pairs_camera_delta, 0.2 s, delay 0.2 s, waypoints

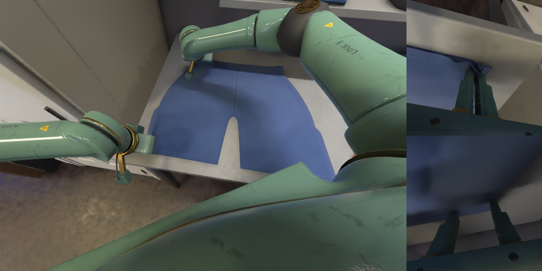R -10 -335 654, 10 -25 96, -99 -14 7, 45. L -176 30 470, 6 13 99, -99 -14 8, 5. Base. Head -21 63. Camera 449, 0 -45 -89

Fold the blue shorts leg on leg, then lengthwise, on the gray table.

R: position x=+2 y=+2 z=+3 rotation rx=-0.9 ry=+0.1 rz=+0.0 grip=-12 | L: position x=+0 y=+0 z=+1 rotation rx=-0.1 ry=+0.0 rz=-0.6 grip=-5 | base forward=+0 left=+0 turn_left=+0.0 | head pan=+0.2 tilt=-0.1
